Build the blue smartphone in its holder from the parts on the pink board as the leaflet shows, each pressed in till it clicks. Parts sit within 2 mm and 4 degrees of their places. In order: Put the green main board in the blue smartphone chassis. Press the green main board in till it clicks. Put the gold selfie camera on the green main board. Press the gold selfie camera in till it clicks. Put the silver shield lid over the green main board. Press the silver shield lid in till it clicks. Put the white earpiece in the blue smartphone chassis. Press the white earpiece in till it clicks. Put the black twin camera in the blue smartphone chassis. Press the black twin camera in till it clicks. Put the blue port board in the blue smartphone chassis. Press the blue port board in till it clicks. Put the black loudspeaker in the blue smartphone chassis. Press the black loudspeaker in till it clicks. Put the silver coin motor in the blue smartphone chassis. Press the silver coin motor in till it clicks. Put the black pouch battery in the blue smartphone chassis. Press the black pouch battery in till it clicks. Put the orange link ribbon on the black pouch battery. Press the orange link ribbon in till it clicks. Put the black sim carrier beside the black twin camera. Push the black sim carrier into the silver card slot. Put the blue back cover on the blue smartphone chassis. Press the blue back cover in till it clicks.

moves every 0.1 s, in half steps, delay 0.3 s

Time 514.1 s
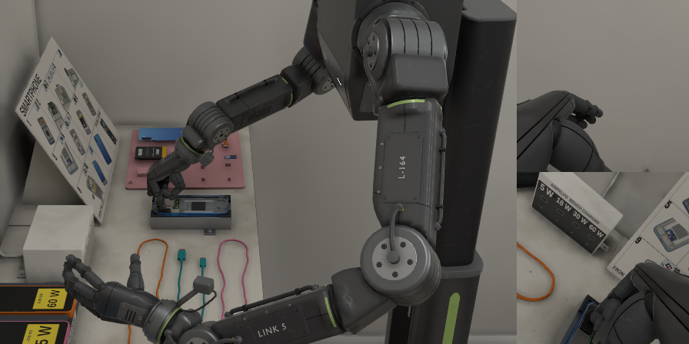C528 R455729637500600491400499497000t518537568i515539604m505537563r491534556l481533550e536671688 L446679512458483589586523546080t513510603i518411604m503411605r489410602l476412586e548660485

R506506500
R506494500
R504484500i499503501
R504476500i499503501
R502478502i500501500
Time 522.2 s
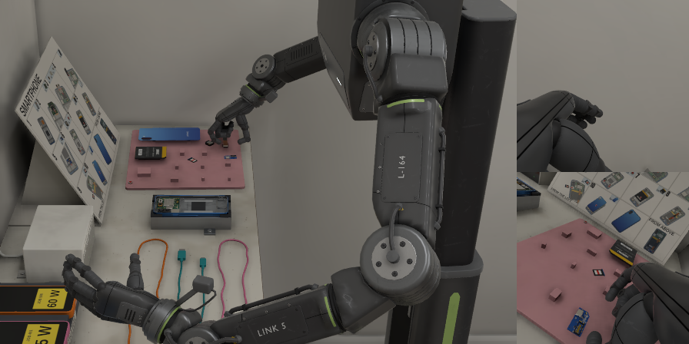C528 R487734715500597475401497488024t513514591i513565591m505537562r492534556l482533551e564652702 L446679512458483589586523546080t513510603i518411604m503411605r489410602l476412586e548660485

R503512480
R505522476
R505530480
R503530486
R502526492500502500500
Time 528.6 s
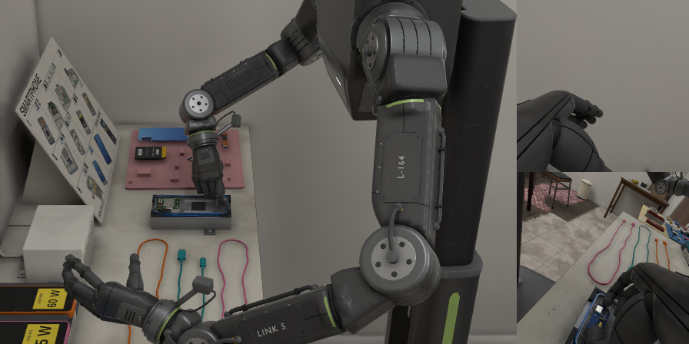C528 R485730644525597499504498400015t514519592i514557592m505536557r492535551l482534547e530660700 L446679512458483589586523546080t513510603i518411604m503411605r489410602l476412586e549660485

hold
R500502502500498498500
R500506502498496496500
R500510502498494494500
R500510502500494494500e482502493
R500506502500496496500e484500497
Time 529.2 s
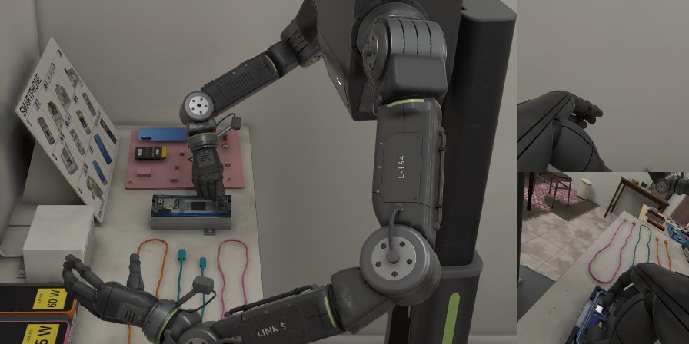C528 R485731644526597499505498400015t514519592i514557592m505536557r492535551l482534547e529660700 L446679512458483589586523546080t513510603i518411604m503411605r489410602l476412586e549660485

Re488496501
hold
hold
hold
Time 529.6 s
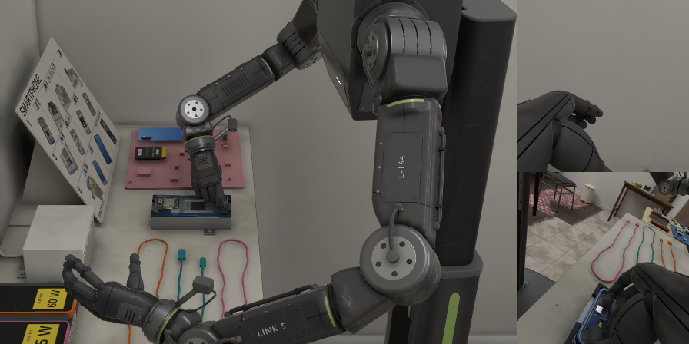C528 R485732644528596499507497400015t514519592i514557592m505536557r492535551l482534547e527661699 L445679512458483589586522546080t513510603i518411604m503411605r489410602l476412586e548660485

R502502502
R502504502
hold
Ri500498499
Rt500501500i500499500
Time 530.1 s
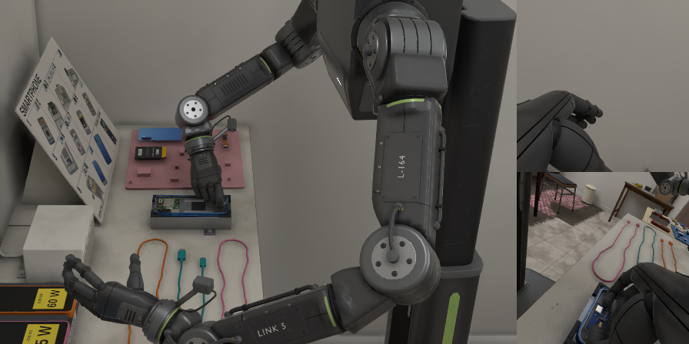C528 R485733645528596499507497400015t514519592i514557592m505536557r492535551l482534547e527660699 L446679512458483589586523546080t513510603i518411604m503411605r489410602l476412586e548659485

Rt500499500i500501500
Rt500498500i500501500
Rt500497500i500502500
Rt500496500i500503500
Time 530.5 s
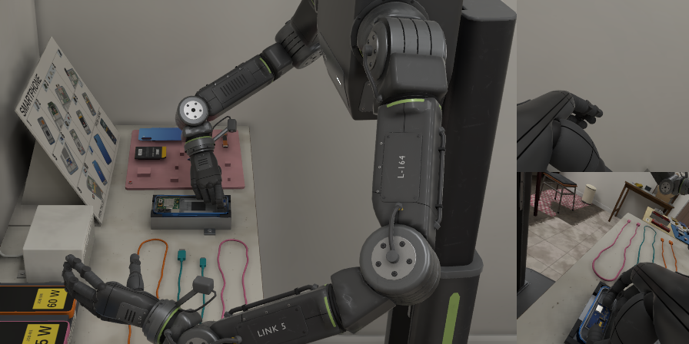C528 R485733645528596499507497400015t514519591i514557592m505536557r492535551l482534547e527661699 L446679512458483589586523546080t513510603i518411604m503411605r489410602l476412586e548659485

Rt499495501i499504500
Rt499495501
Rt499495501
R502502502
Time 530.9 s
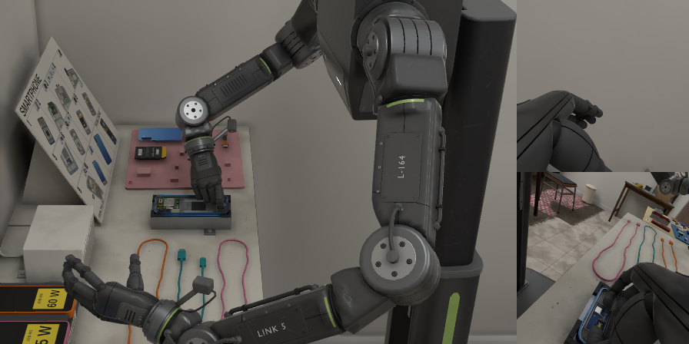C528 R485733644528596499507497400019t515516591i514560592m505536557r492535551l482534547e527661699 L446679512458483589586523546080t513510603i518411604m503411605r489410602l476412586e548659485

Rt498496501
R502496502
R502490504500500500500e494488510
R502484504500500506500t499496500
R500482504501500514500
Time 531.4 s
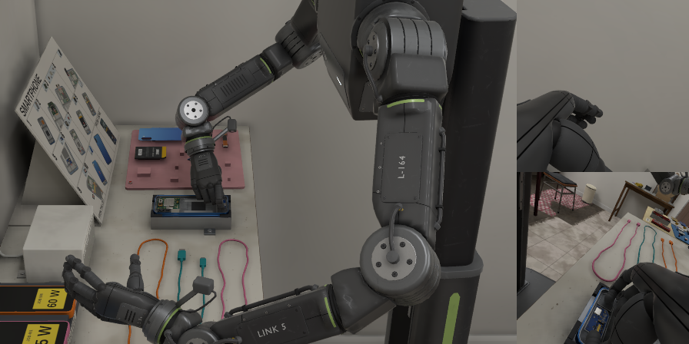C528 R485732644528596500507497400023t514514591i514562592m505536557r492535551l482534547e527660699 L446679512458483589586522546080t513510603i518411604m503411605r489410602l476412586e548659485

R500480504501500522500t500502499i500501499m500500501r500500501l500500501
R500480502501500526500t501505499m500500503r500500502
R500480502501500526500m500500504r500499502l500500501
R500484502501500522500r500499502l500500501
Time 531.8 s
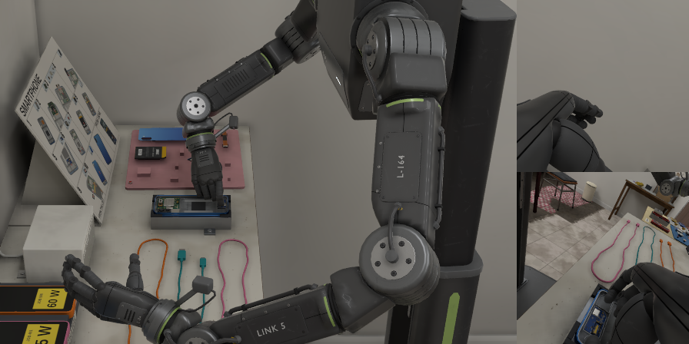C528 R484730645521598500507499400025t513512591i514563591m505536558r492534552l482534547e528657702 L445679512458483589586523546080t513510603i518411604m503411605r489410602l476412586e548659485

Rm500500502r500500502l500500501
Rt500501500r500500502
Rm500500501l500500501
R502498500500500502500
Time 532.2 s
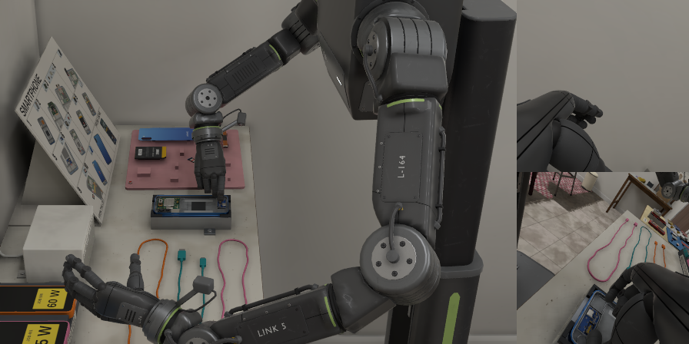C528 R484728645510599501507500400021t514515591i514563591m505536561r492534554l482534548e531654706 L446679512458483589586523546080t513510603i518411604m503411605r489410602l476412586e548659485

Rl501499501
hold
hold
Rt503502501i500502502m500500501
Rt521513503i500516506m500499512r500500504l500500501
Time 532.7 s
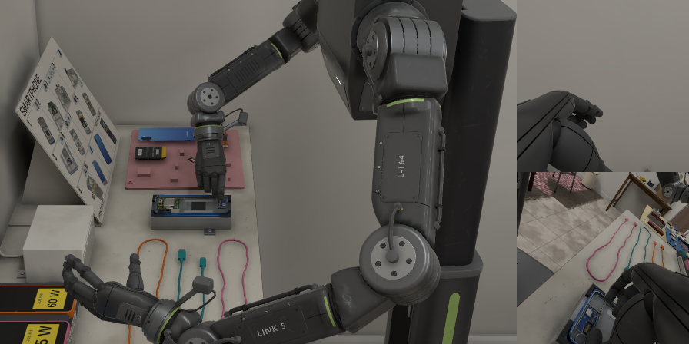C528 R484727645509600501507501400021t514516591i514563591m505536562r492534555l482533550e531654706 L446679512458483589586523546080t513510603i518411604m503411605r489410602l476412586e548659485

Rt538530497i502535504m498524538r498508529l500500512
Rt538545484i504548491m498568537r495543545l493517533
Rt519552473i507534489m499585511r493580525l485552531
Rt498543473i507517490m501563487r494573499l483565510
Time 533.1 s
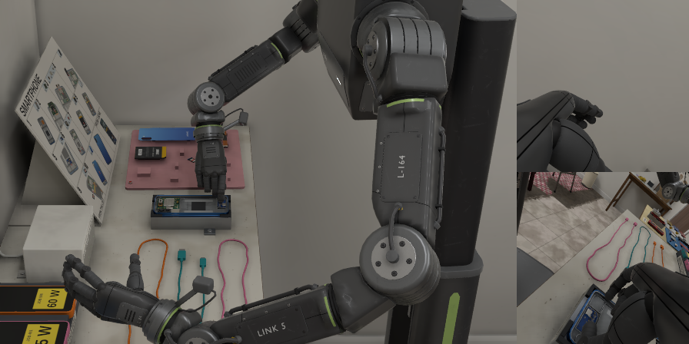C528 R484727645509600501507500400019t536528594i513581598m505538581r492533565l483532553e531654706 L446679512458483589586523546080t513510603i518411604m503411605r489410602l476412586e548659485

Rt487527483i505509492m501526485r499541485l490550488
Rt490511493i501503498m500506495l497521487
Rt496496504i495483514m499482511r502495503l500505495
Rt495483511i492454525m499443512r503461514l503484510
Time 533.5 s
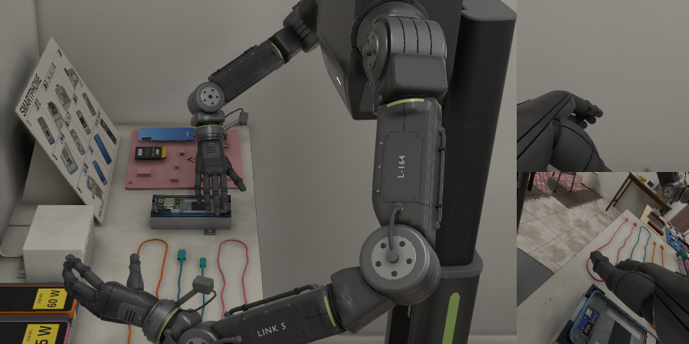C528 R484727645509600501507500400023t553584563i521617585m504622592r484614589l466595579e531654706 L446679512458483589586523546080t513510603i518411604m503411605r489410602l476412586e548659485

Rt488471511i494432518m501420484r505427496l510449509
Rt478464503i498443506m502438461r505431464l514436484
Rt476468495i501467498m502473463r503461459l511454465
Rt484480494
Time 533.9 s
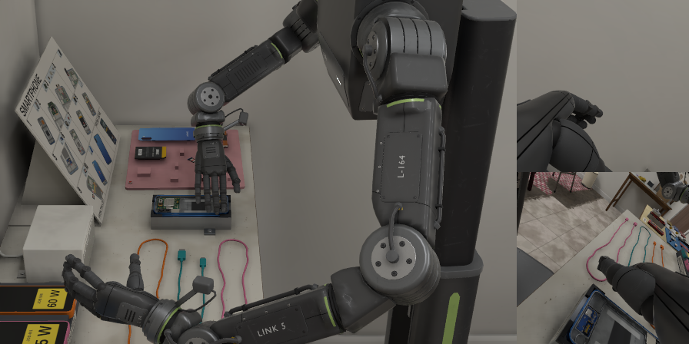C528 R484727645509600501507500400000t543570573i514575608m503564601r488572600l470578586e531654706 L446679512458483589586523546080t513510603i518411604m503411605r489410602l476412586e548659485

Rt491490496i500496499m501499494
Rt497497499r500500495l501500496
R500502500t499499499i500498499l500501498
R500506500498500500500t499499499i500498499
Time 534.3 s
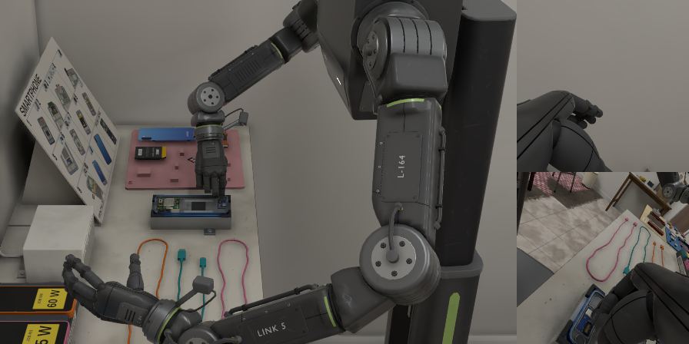C528 R484727645509600501507500400000t519539568i514543605m505536563r491533559l481532551e531654706 L446679512458483589586523546080t513510603i518411604m503411605r489410602l476412586e548659485

R500512500
R500518500t499499500
R500520502
R502520502
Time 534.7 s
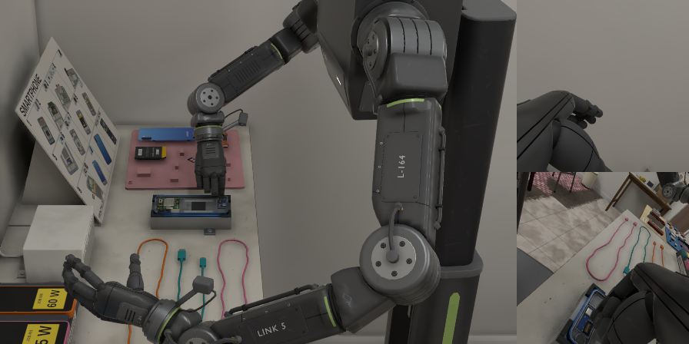C528 R484729645509600500507500400000t518538567i514540604m506536563r491534556l481533550e531654705 L446679512458483589586523546080t513510603i518411604m503411605r489410602l476412586e548659485

R502516500i499503501
R502518502i499503501
hold
R502516506i499504502
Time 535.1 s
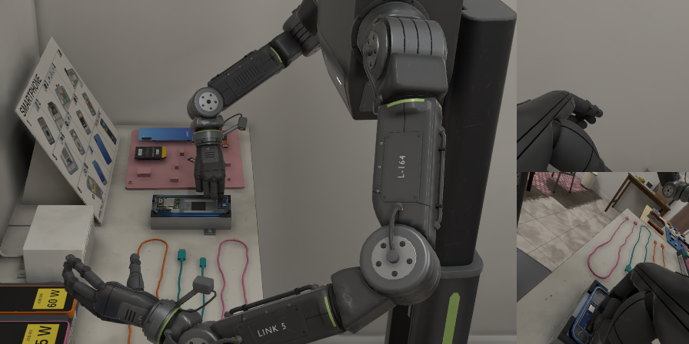C528 R483730645509600500507499400000t518537567i515538603m506536563r491534556l481533550e531656704 L446679511458483589586523546080t513510603i518411604m503411605r489410602l476412586e548659485

R502508508
R502496508
R502486506
R502476504i499505501
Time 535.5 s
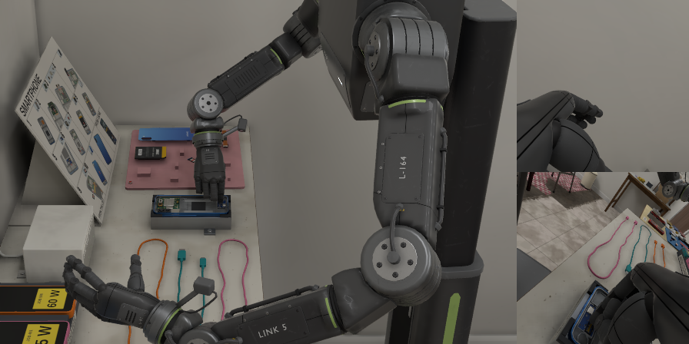C528 R483731645509600500507499400000t518537567i515537603m506536563r491534556l481533550e531656704 L446679511458483589586523546080t513510603i518411604m503411605r489410602l476412586e548659485

R504474500
Ri500501500
hold
Ri500501500
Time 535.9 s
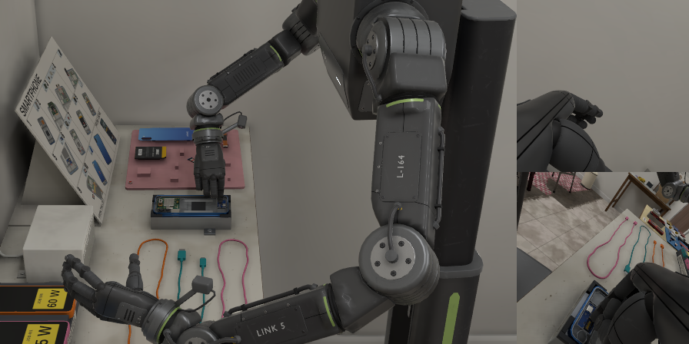C528 R484728645509600500507500400000t518537567i515540604m506536563r491534556l481533550e531654706 L445679512458483589586522546080t513510603i518411604m503411605r489410602l476412586e548660485

Ri500501500
R500500502i500501500
hold
Rt500501506i499509503
Rt498494523i497525504
Rt496474536i498540502
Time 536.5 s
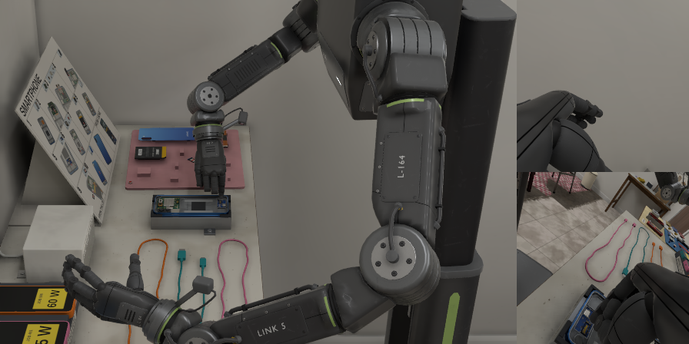C528 R484727645509600500507500400000t518537567i515538604m506536563r491534556l481533550e531653706 L445679512458483589586523546080t513510603i518411604m503411605r489410602l476412586e548659485

Rt496459529i499541498l501500500
Rt497460512i500529495
hold
Rt499489498i500506498
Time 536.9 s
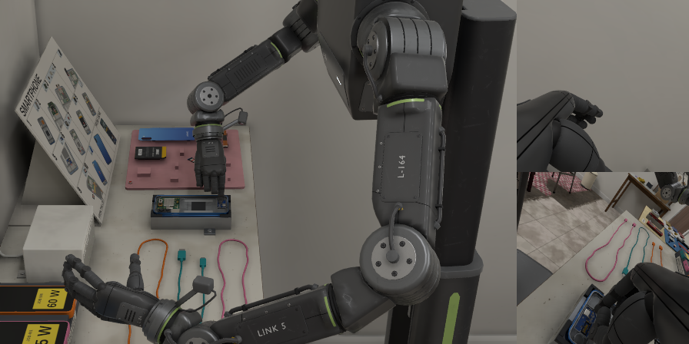C528 R484727645509600500507500400016t515523599i512568608m506536563r491534556l481533550e531653706 L446679512458483589586523546080t513510603i518411604m503411605r489410602l476412586e548659485

hold
hold
R502498502500502500500
R500492506500506500500
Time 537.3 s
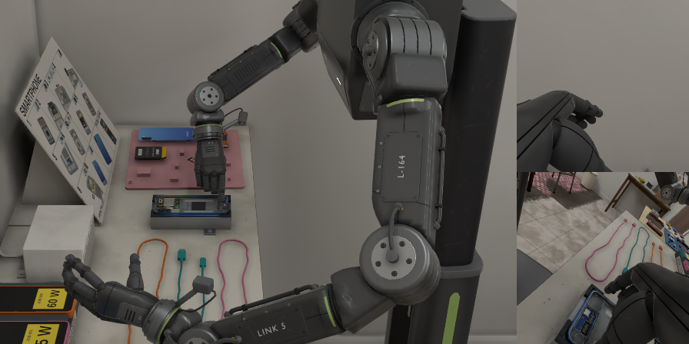C528 R484727645509600500507500400059t513490603i513587605m506536563r491534556l482533550e531653706 L446679512458483589586523546080t513510603i518411604m503411605r489410602l476412586e548659485

R501486516500514500500t500502501i500497501
R499486530500526502500t500504501i500495500
R500492544500536502500t500504501i500495499
R499496556500548502500t500505501i500496497
R497500566500558502500i500495494
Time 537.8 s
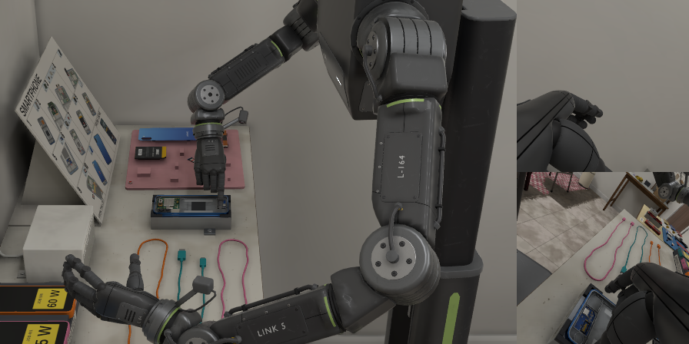C528 R483725647509600500501500400056t513491604i513583606m506536563r491534556l482533550e532651708 L445679512458483589586523546080t513510603i518411604m503411605r489410602l476412586e548659485

R497500574500566502500i500495494
R498500580500570504500t500502500i500496494
R498500584500572504500t500502499i500496494
R496500584500574504500t500502497i500496494
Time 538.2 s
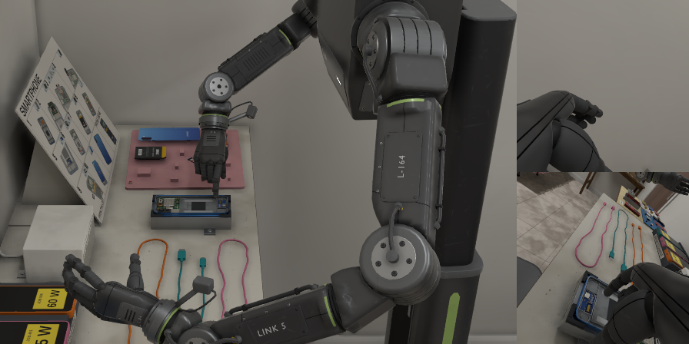C528 R483725656508600498476499403048t513496605i513576601m506536563r491534556l482533550e538644713 L446679512458483589586523546080t513510603i518411604m503411605r489410602l476412586e548659485

R496500584502574504500t500504495i500496496
R496500584502574504500t500504494i500496498
R496500582502574504500t500504494i501496499
R496498582502572504500t500504494i501496500
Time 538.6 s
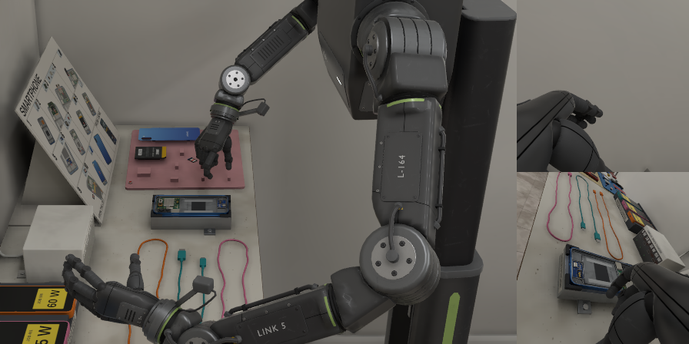C528 R482725671504600495435498424040t513500602i513570592m506536563r491534556l482533550e545635717 L446679512458483589586523545080t513510603i518411604m503411605r489410602l476412586e548659485

R498498582502574504500t500504494i501495500
R498498586504574502500t500504495i500495500
R500500588504576502500t500504496i500495500
R498502586504576502500t500505498i500495500
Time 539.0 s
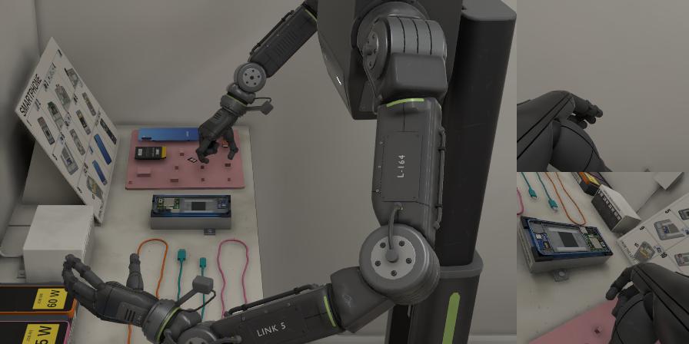C528 R480725682501600494413498451033t513505595i514565592m506536563r491534556l482533550e554634715 L445679512458483589586523545080t513510603i518411604m503411605r489410602l476412586e548659485

R498502586504576502500t500505499i500495500
R498502584504576500500i501495500
R498502582504576500500t501505500i501495500
R498502582506576500500t501505500i501495500
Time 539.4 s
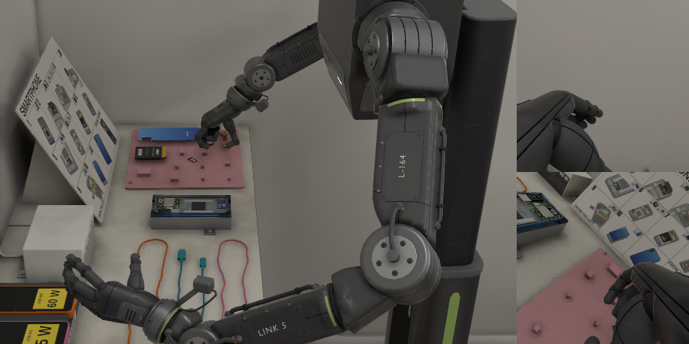C528 R479725698497600496400497496023t513512591i514558592m506536563r491534556l482533550e570648702 L446679512458483589586523546080t513510603i518411604m503411605r489410602l476412586e548659485

R496502582506576500500t501505500i501495500
R496502582506576500500t500505500i500495500
R496502578504574500500t500505500i500495500
R495502572504570500500t500505500i500495500
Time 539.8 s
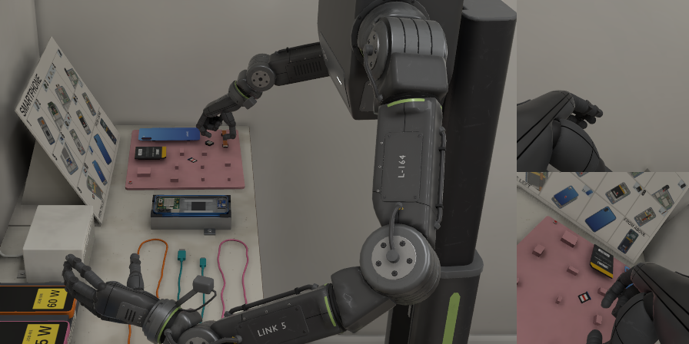C528 R479725710496600498405497532015t514517591i515553592m506536563r491534556l482533550e572661688 L446679512458483589586523546080t513510603i518411604m503411605r489410602l476412586e548659485

R497504566504562498500t501505500i501495500
R497508558504556498500t501505499i501495499
R496520548502548498500t501505499
R498532538502538498500t500504500
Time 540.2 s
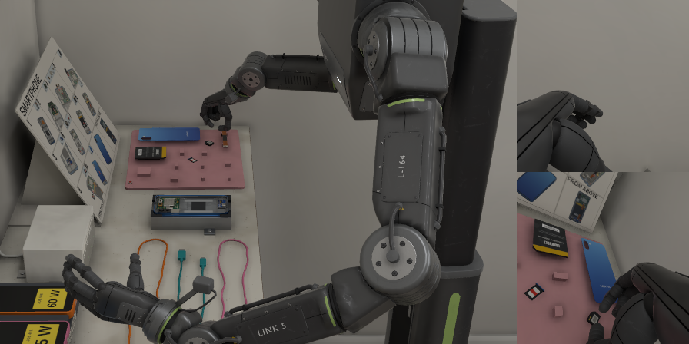C528 R478725724496600502428496569005t514524591i516546592m506536563r491534556l482533550e565672678 L446679512457483589586522546080t513510603i518411604m503411605r489410602l476412586e548659485

R497538524502524498500t500504500i500499500
R499538512t500505500
R500528502t500505500
R500516500500502500500t500505500
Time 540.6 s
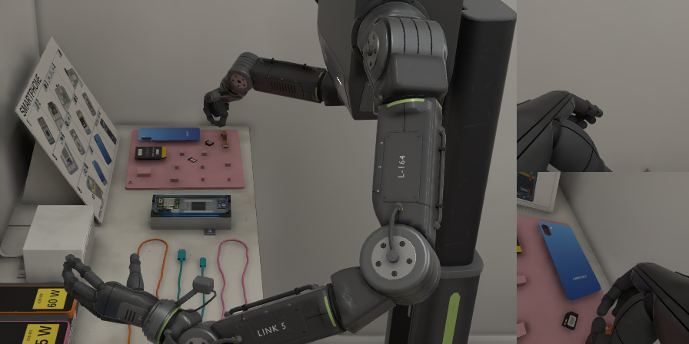C528 R477728731497600503444496583000t515528591i516543591m506536563r491534556l482533550e557676673 L446679512457483589586522546080t513510603i518411604m503411605r489410602l476412586e548659485

R502506498t500505500
Rt500501499i500498499r500500499
Rt501502498i501496498m500500498r500500498l500500498
Rm500500497r500500497
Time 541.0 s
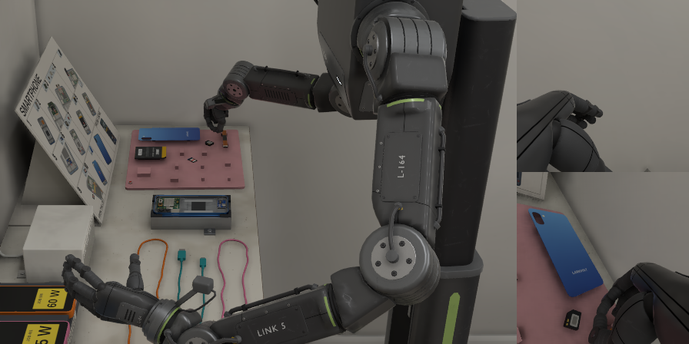C528 R477732732498600504447496585000t514533591i516543592m506536563r491534556l482533550e555677672 L446679512458483589586522546080t513510603i518411604m503411605r489410602l476412586e548659485

R498502496l501500498
R490506490m500500498r500500498l501501498
R485514487m500500498r500501498
R485526487
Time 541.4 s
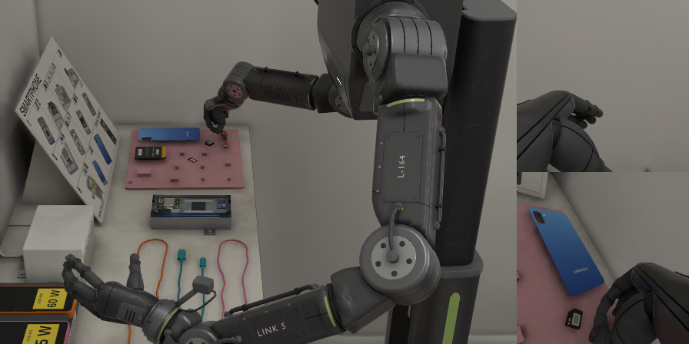C528 R477733732498600504448496585000t515533591i517542592m506536560r491534553l482533548e554677672 L446679512458483589586523546080t513510603i518411604m503411605r489410602l476412586e548659485

R490532490m500501498
R496532494
R500522498t500502499i500498499
Rr500500499
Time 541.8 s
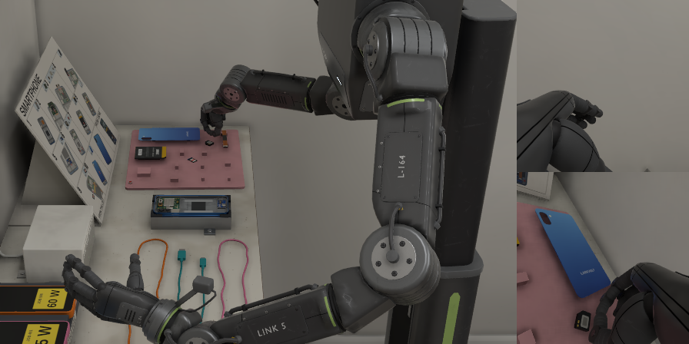C528 R475735730498600504448496585000t515533591i517542592m506536558r491534552l482534546e552678671 L446679512458483589586522546080t513510603i518411604m503411605r489410602l476412586e548659485

R502506500
hold
hold
Ri500499498
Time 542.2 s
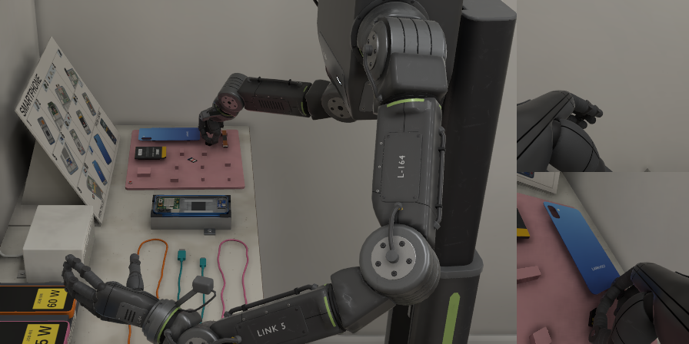C528 R474739729498600504448496585000t515533591i517542592m506537557r491534551l482534546e551679670 L446679512458483589586523546080t513510603i518411604m503411605r489410602l476412586e548659485

Ri500498498
hold
Rt500503499
hold
hold
R502500500500498500500
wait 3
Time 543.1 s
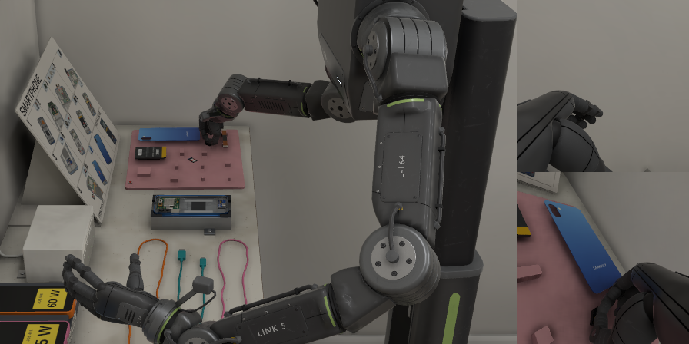C528 R474739729498600504447496585000t514533590i516542591m506537557r492534551l482534546e551679670 L446679512458483589586522546080t513510603i518411604m503411605r489410602l476412586e548659485

R502502502t500502499
R502502502500502502500
hold
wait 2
R504502494t501502499
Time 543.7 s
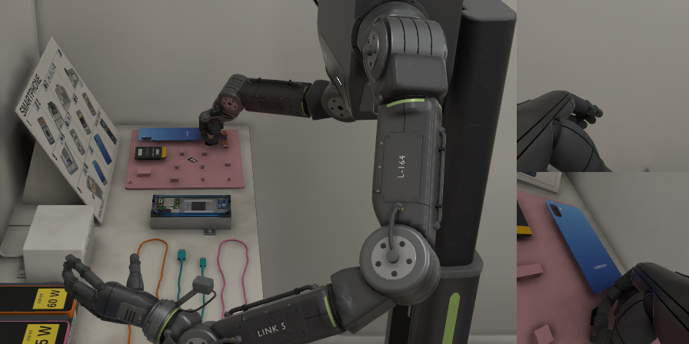C528 R474739729497600504447495585000t514534590i516542591m506537557r492534551l482534546e551679670 L446679512458483589586522546080t513510603i518411604m503411605r489410602l476412586e548659485

R503504486
R503504480
R503502478
R503502476500500498500e512502493
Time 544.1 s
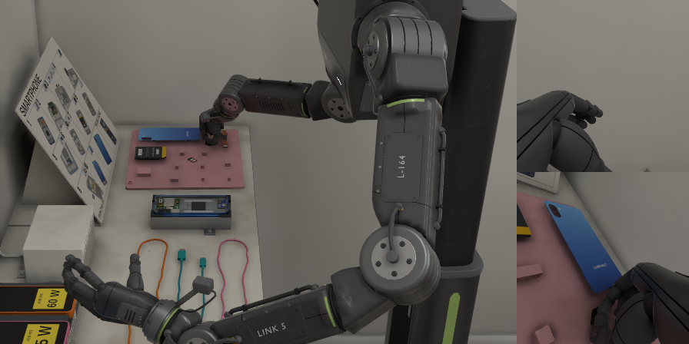C528 R474740728497600504448495585000t514534590i516542591m506537557r492534551l482534546e551679669 L446679512458483589586523546080t513510603i518411604m503411605r489410602l476412586e548659485

R505502476e514500499
R505502476e516498503
R505500478e516496503
R503500478e514496503
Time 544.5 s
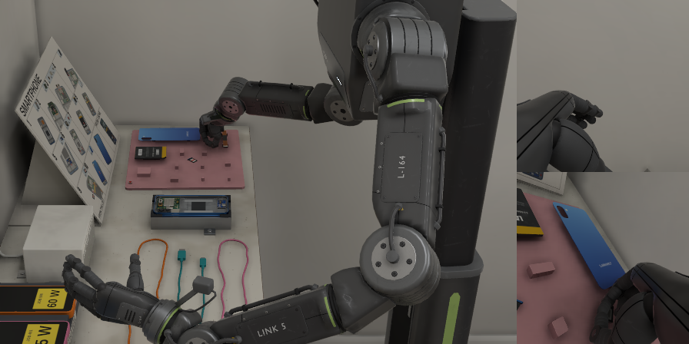C528 R475740725498600504448495585000t514534590i516542591m506537557r492534551l482534546e552679668 L446679512458483589586522546080t513510603i518411604m503411605r489410602l476412586e548660485

R503500480e514496503
R501500484
hold
R502496496
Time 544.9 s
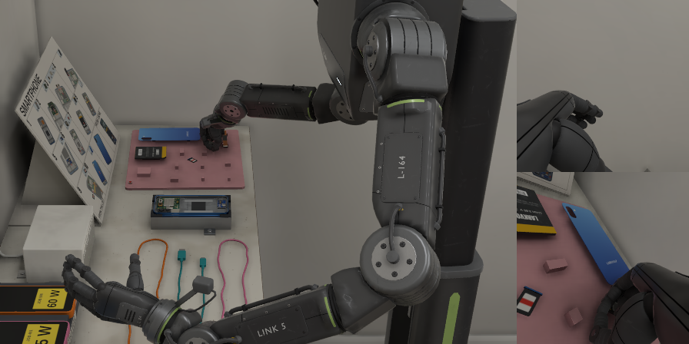C528 R475740721498600504448495585000t515533590i516542591m506537557r492534551l482534546e555679668 L446679512458483589586523546080t513510603i518411604m503411605r489410602l476412586e548660485

R504490500
R512476507t500499500i500502500m500500501r500500501l500500501
R521464511t500492502i499509501m500500502r500500502
R519466511t500488501i498514501m499500505r500500503l500500501
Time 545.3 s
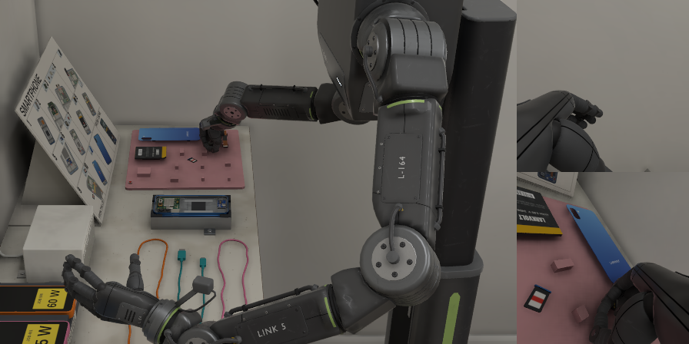C528 R475740720498600504448496585000t515533590i516542591m506537557r492534551l482534546e556679668 L445679512458483589586522546080t513510603i518411604m503411605r489410602l476412586e548660485

Ri498512500l500500501
Rm500499503r500500502l500500501
R502498502t500498499l500500501
Ri500501500r500500501l500500501
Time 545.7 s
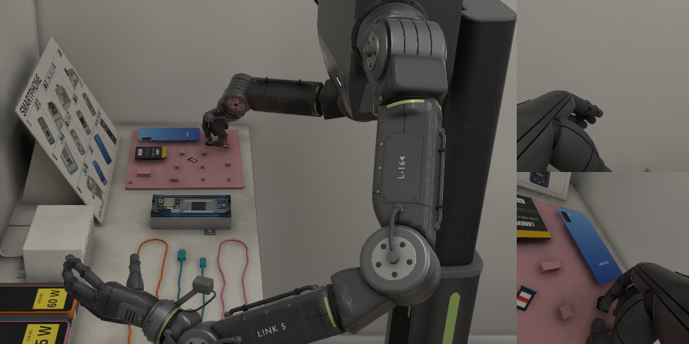C528 R478735721498600504448496585010t514523591i515555592m505537561r492534554l482534548e559677669 L446679512458483589586523546080t513510603i518411604m503411605r489410602l476412586e548660485

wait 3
R502500502
hold
hold
R502484502500504502500
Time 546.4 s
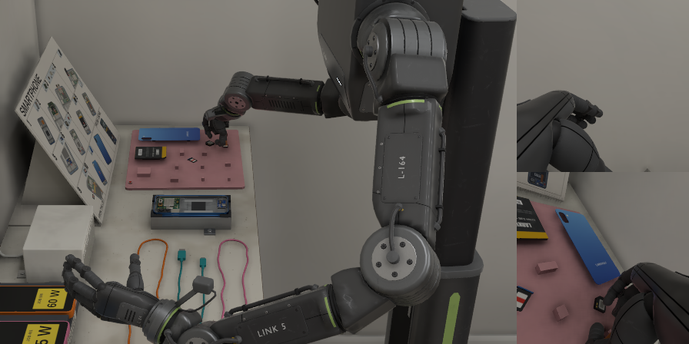C528 R478735722498600504448496585013t514521590i514558591m505536562r492534555l482534549e559677670 L446679512458483589586523546080t513510603i518411604m503411605r489410602l476412586e548660485

R502472502498510502500t500499500
R502470504498522504500
R500480506496532506500e485506489
R500490508496544508500e480506497
R500496508496552510500e474508495
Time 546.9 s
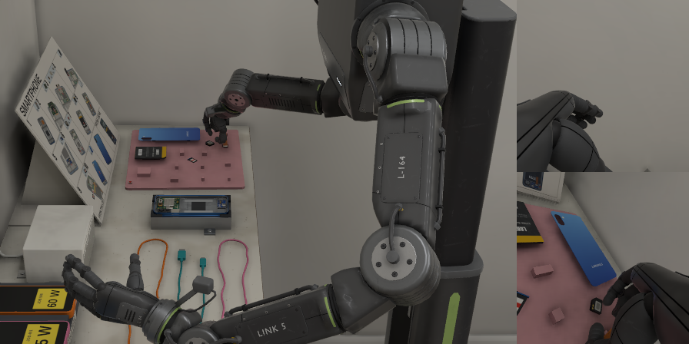C528 R478731722497600503454496589013t514521590i514558591m505536562r492534555l482534549e559678669 L446679512458483589586523546080t513510603i518411604m503411605r489410602l476412586e548660485

R500498510496560510500e459516478
R500500510497566512500e446520462
R500500510499568512500
R500500510501570512500
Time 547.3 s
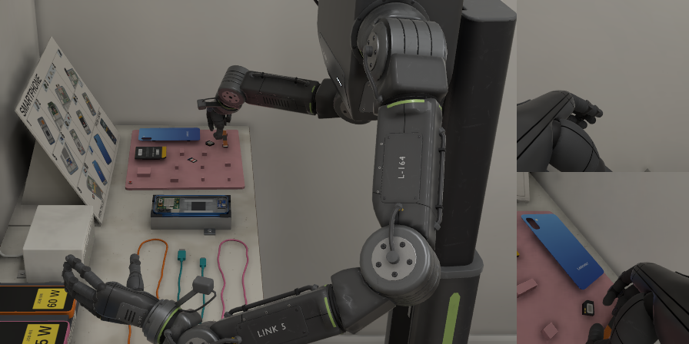C528 R478730723493600502477496597013t514521590i514558591m505536562r492534555l482534549e555679667 L446679512458483589586523546080t513510603i518411604m503411605r489410602l476412586e548660485

R500500510503570512500
R498500510503570512500
R500500508503566512500
R500500508504562510500
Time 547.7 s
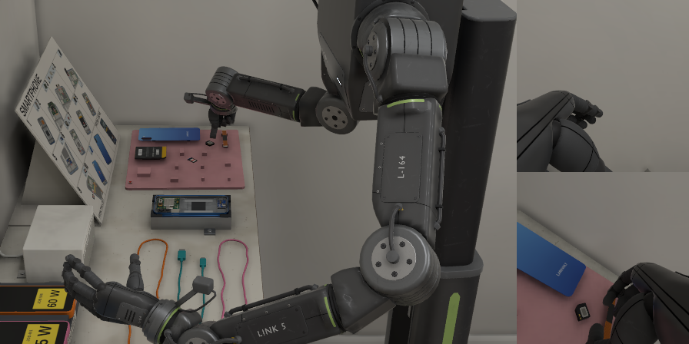C528 R477730725487599506521497598014t514521590i514558591m505536562r492534555l482534549e545682660 L445679512457483589586522546080t513510603i518411604m503411605r489410602l476412586e548660485

R500500506504556508500
R500500506504550508500e433498473
R498502506504544506500e432496469
R500506504504536506500e434494467
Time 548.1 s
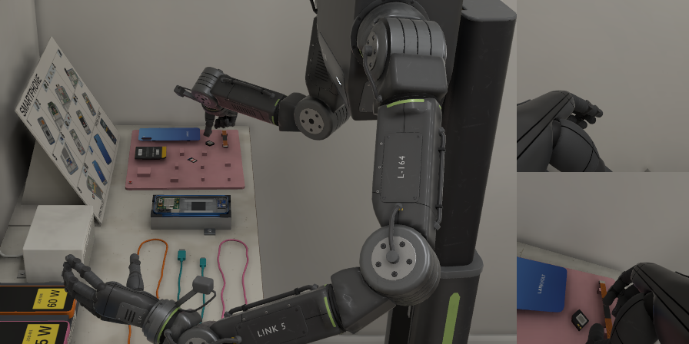C528 R477730727484598513553497585014t514521590i514558591m505536562r492534555l482534549e534683656 L446679512457483589586522546080t513510603i518411604m503411605r489410602l476412586e548660485

R500514502504524502500
R500522500e465494484
R502520500e480496491
R502512502500502500500
